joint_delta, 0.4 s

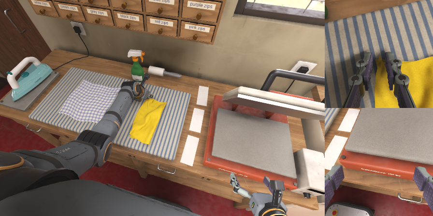R joints -60 40 134 -16 -22 -133, 325 -238 969, 77 17 -61, 19 -98 -4, 106. L joints 25 8 53 21 -46 155, 660 262 854, 56 -12 -82, -22 -98 0, 21. Torso joints 867. Camera 121 20 1589, 54 16 -83, 29 -96 0

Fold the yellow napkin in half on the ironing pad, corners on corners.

R499500500499500501500 L465513604500432518503
